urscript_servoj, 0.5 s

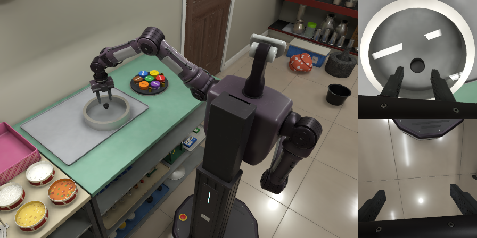R joints -10 -5 -16 118 -22 -111 35, 364 -89 731, 0 0 -100, 0 100 0, 110. L joints 27 140 -110 81 -23 52 -59, -98 724 920, 0 0 -100, 90 -43 0, 46. Torso joints 632. Base. Camera -813 -277 1851, 60 43 -67, 61 -80 3
servoj([-0.1713, -0.0918, -0.2798, 2.0580, -0.3763, -1.9422, 0.6154]) # right
rq_move(0) # right
servoj([0.4721, 2.4506, -1.9151, 1.4158, -0.3935, 0.9026, -1.0256]) # left
rq_move(148) # left
set_torso([0.632])
set_base([0.000, 0.000, 0.0000])

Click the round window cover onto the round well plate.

servoj([-0.1717, -0.0922, -0.2784, 2.0580, -0.3763, -1.9416, 0.6140]) # right
servoj([0.5431, 2.3817, -1.9682, 1.4198, -0.3700, 0.8054, -1.0082]) # left
rq_move(211) # left
set_base([0.000, 0.000, -0.0002])
